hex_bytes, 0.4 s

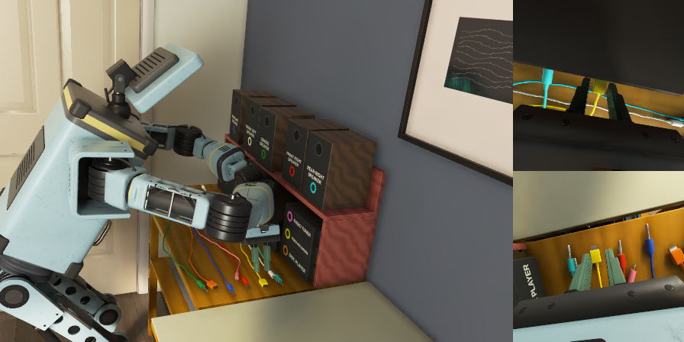R 84 718 1207, 15 93 -34, -92 0 -40, 23. L 89 716 1463, 32 94 14, 39 0 -92, 28. Base. Camera 1537, 3 33 94, 100 -9 0

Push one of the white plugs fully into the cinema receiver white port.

7C77B87C9800800800C9F7A473A6B983C7FB75FBCD7FC8007FF
